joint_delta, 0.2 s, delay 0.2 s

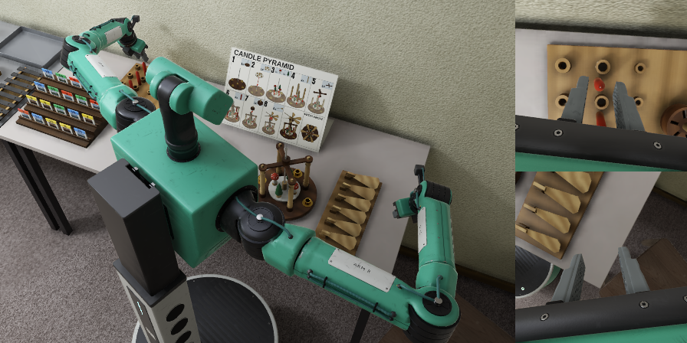R joints 99 79 -108 113 -80 59 -29, 526 -380 215, 21 35 -91, 85 -52 -1, 40. L joints 80 85 -108 53 117 -47 -25, 474 881 110, 36 10 -93, 27 -96 0, 30. Torso joints 678. Base. Camera -389 -718 1473, 44 46 -77, 72 -70 -1

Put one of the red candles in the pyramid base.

R500499500500499500502500 L481491497491521514489500 B500500500
